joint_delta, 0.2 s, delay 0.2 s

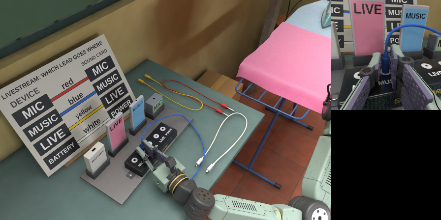R joints -119 56 60 84 57 52 62, 546 579 61, 100 4 0, 4 -100 3, 14. Torso joints 574. Base. Camera 61 892 810, 55 -45 -71, -63 -78 1

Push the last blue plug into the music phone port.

R500504501500501501497511 B500500500
